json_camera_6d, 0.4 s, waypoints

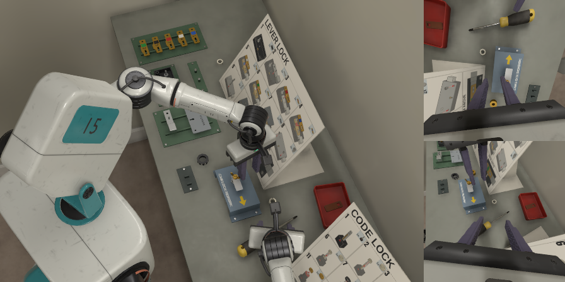R 166 228 1555, 8 -5 100, 99 10 -8, 64. L 104 85 1671, 1 53 85, -85 45 -27, 36. Base. Camera 1546, -1 -53 -85
{"right": {"position": [0.166, 0.228, 1.555], "rotation": [0.096, -0.994, -0.058, 0.992, 0.100, -0.076], "gripper": 0.064}, "left": {"position": [0.104, 0.085, 1.671], "rotation": [0.528, 0.720, -0.450, -0.849, 0.452, -0.273], "gripper": 0.036}, "base": [0.000, 0.000, 0.000]}

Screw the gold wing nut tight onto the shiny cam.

{"right": {"position": [0.166, 0.229, 1.555], "rotation": [0.096, -0.994, -0.059, 0.992, 0.100, -0.075], "gripper": 0.064}, "left": {"position": [0.077, 0.094, 1.666], "rotation": [0.686, 0.613, -0.392, -0.727, 0.586, -0.356], "gripper": 0.036}, "base": [0.000, 0.000, 0.000]}
